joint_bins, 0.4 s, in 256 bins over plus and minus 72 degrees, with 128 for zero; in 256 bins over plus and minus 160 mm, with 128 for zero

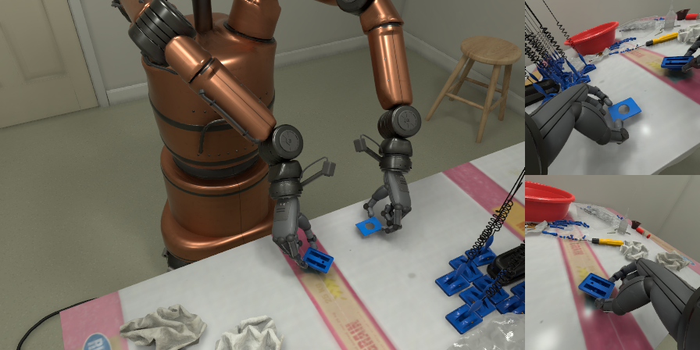R joints 4 78 20 70 56 -46 -22, 699 -61 32, 45 33 -83, 60 -80 0, 21, tips 13 15 104, 12 60 105, 5 37 55, -8 34 51. L joints 13 74 5 63 57 15 -61, 679 112 15, 1 -52 -86, -100 0 -1, 17, tips 14 -19 90, 14 -61 91, 5 -37 56, -8 -35 50. Torso joints 71. Camera 1110 -352 678, -67 32 -67, 43 90 0

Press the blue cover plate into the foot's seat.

134 116 129 144 115 144 127 21 128 128 128 128 128 128 128 129 126 128 129 126 109 106 110 149 124 125 146 47 128 128 128 128 128 128 128 128 128 128 128 128 128
